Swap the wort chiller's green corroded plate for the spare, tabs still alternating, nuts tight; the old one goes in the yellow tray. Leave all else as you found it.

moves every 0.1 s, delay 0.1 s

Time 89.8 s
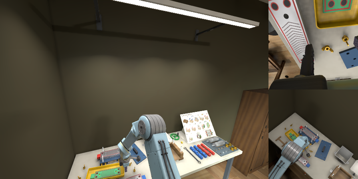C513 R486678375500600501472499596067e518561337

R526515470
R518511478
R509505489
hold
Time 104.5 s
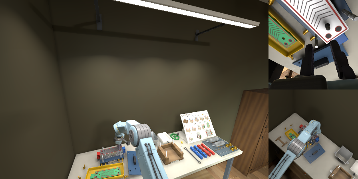C513 R469669414493600499535503594030e509581350

R544515484492548505500
R544517485491546505500
R539516486492542504500
R530513489493533503500
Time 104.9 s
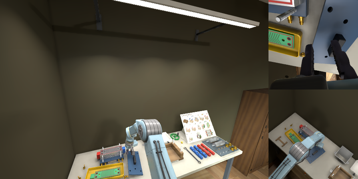C513 R488675407483598497587517547030e520574348

R519512494495521502500
R510512497497510501500
R503507499
hold
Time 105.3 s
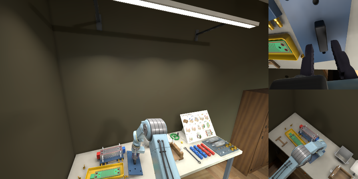C513 R497680404478598496597522513030e525573349

hold
R499500500500500500500
R499501500
R500506501
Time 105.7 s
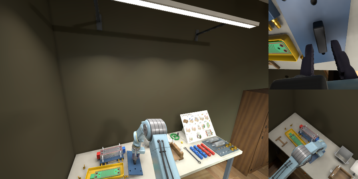C513 R498681404478598496597522513030e525574349

R500511503501500501500
R499514502
R499513500501500500493
R500508500
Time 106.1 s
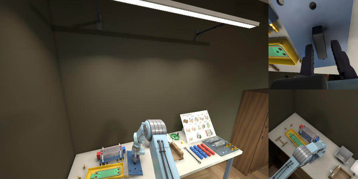C513 R498685404477597497597523513030e525576351

R502504500
hold
hold
R500500500500500500477
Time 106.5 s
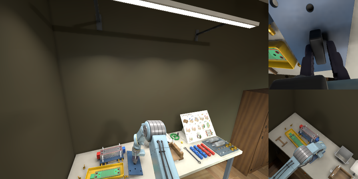C513 R498687404478597498597523513023e525577352

hold
hold
hold
hold
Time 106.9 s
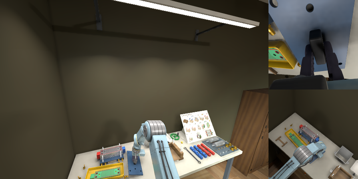C513 R498687404478597498597523513018e525578352

hold
R499489501
R499478501
R499472500500498500500
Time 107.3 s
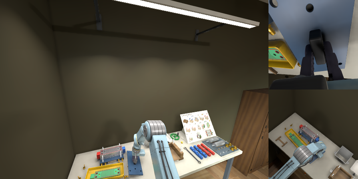C513 R498686404478597497597523513018e525577351

R498472500501497500500
R492474503502492499500
R485477504503486498500
R477482506505478498500
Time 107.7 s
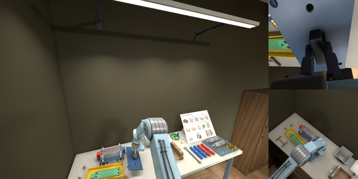C513 R496675405478598497596522519018e525571347

R472484507506471497500
R469487508507469497500
R468489508506469497500
R469491508505468497500
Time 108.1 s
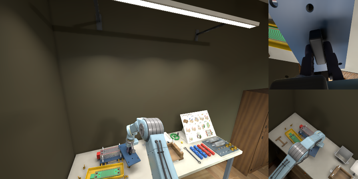C513 R485668408484599498582515556018e519571346

R468494508505468496500
R468496508505468496500
R469497508504469497500
R469498508503469497500
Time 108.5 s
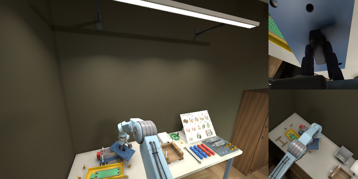C513 R471666411491600499546505588018e512577348

R469498508503469496500
R468498508503468496500
R470499508502470497500
R476502506501475497500
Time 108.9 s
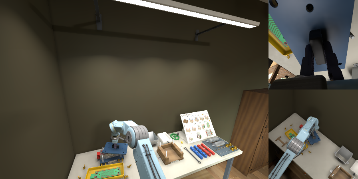C513 R458665415497600500500500600018e503586351

R483504504501483498500
R491502502501491499500
hold
hold
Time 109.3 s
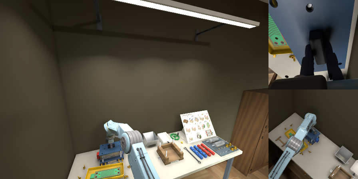C513 R450667417500600501473499596018e496594352

R500501500
R500505500
R500506500
R500504500
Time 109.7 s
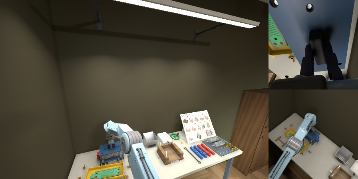C513 R450668417500600501473499596018e496595352

R500501500
hold
hold
hold
